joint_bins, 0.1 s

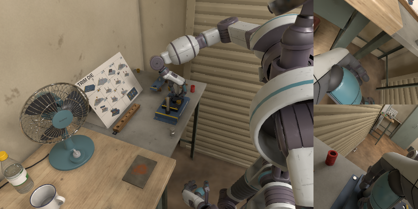R joints 73 68 -86 98 98 -106 -146, 446 -471 916, -5 -2 -100, -100 4 5, 19, tips 22 36 153, 34 75 155, 9 76 154. L joints -16 49 -39 125 36 -23 77, 221 25 778, -20 -90 -39, -87 -2 49, 40, tips 21 -27 153, 30 -88 155, 6 -88 154. Torso joints 559. Base. Camera 211 596 1695, 26 -74 -62, -95 -31 -4

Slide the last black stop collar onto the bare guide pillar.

128 128 128 128 128 128 129 9 128 127 128 128 128 128 128 128 128 128 128 128 128 128 128 128 87 128 128 128 128 128 128 128 128 128 128 128 128 128
